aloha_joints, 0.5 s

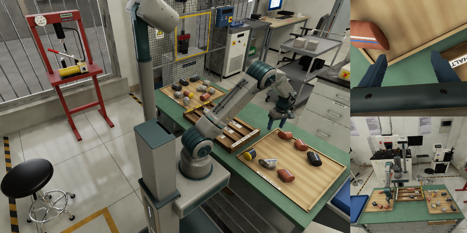R joints 10 43 8 88 -7 50 -67, 634 -54 94, 0 0 -100, -92 40 0, 68. Torso joints 557. Base. Camera -386 -467 886, 46 65 -60, 81 -59 -1
[0.182, 0.743, 0.133, 1.530, -0.118, 0.874, -1.172, 0.62, 0.557, 0.000, 0.000, 0.000]

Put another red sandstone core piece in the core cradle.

[0.347, 0.894, 0.097, 1.236, -0.086, 1.011, -1.236, 0.62, 0.557, 0.000, 0.000, 0.000]
